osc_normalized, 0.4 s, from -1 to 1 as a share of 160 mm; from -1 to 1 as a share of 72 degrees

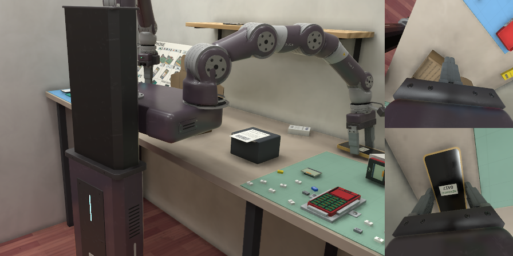R 547 -485 876, 1 -18 -98, -96 26 -6, 75. L 330 335 1011, 0 0 -100, 94 35 0, 0. Base. Camera -730 -822 1306, 72 62 -30, 66 -75 2

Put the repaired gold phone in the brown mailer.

[-0.395, 0.460, 0.197, 0.000, -0.002, 0.012, -0.55, -0.004, 0.004, 0.000, 0.000, 0.000, 0.000, 0.90, 0.000, 0.000, 0.000]
